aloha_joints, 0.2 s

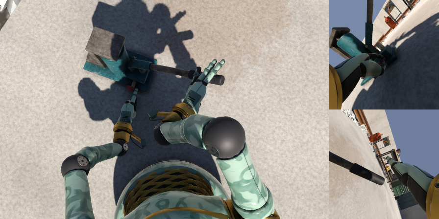R joints 132 -9 35 119 89 88 -38, 379 -187 305, 10 -58 -81, 69 -55 48, 25, tips 47 87 63, 22 121 81, 3 129 86. L joints 59 10 37 68 -27 56 -33, 432 51 18, 40 -14 -90, -86 29 -43, 0, tips 28 -66 79, 27 -100 99, 4 -33 54. Torso joints 19. Camera 271 -35 1093, 10 -3 -99, -25 -97 0
[1.038, 0.170, 0.650, 1.189, -0.469, 0.969, -0.581, 0.00, 0.028, -0.066, 0.079, 0.027, -0.100, 0.099, 0.004, -0.033, 0.054, 2.301, -0.157, 0.605, 2.069, 1.554, 1.543, -0.663, 0.31, 0.047, 0.087, 0.063, 0.022, 0.121, 0.081, 0.003, 0.129, 0.086, 0.019]

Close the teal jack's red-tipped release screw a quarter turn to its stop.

[1.138, 0.240, 0.665, 1.382, -0.424, 1.004, -0.670, 0.00, 0.028, -0.066, 0.079, 0.027, -0.083, 0.104, 0.004, -0.033, 0.054, 2.308, -0.155, 0.608, 2.073, 1.556, 1.545, -0.665, 0.31, 0.047, 0.087, 0.063, 0.022, 0.120, 0.081, 0.003, 0.129, 0.086, 0.018]
